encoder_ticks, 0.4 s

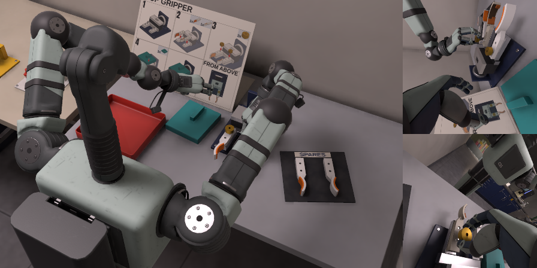R joints 110 6 19 49 -27 -95 -121, 532 -134 98, 0 -1 -100, -91 41 0, 21, tips 12 21 104, 20 55 106, 6 55 105, -9 37 47. L joints 133 26 32 114 1 21 -91, 571 77 144, 62 8 -78, -36 92 -18, 57, tips 12 -4 105, 20 -74 105, 5 -74 105, -9 -34 55. Torso joints 723. Base. Camera -416 -481 1173, 60 33 -73, 48 -88 -1
3294,2117,2267,2604,1738,962,673,21,12,21,104,20,55,106,6,55,105,-9,37,47,3562,2341,2407,3351,2058,2289,1017,57,12,-4,105,20,-74,105,5,-74,105,-9,-34,55,723,0,0,2048

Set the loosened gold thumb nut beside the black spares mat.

3474,2251,2203,2935,1782,1252,851,6,14,40,98,18,44,102,5,46,101,-9,37,47,3562,2341,2406,3351,2058,2289,1017,57,12,-5,105,20,-74,105,5,-74,105,-9,-34,55,723,0,0,2048
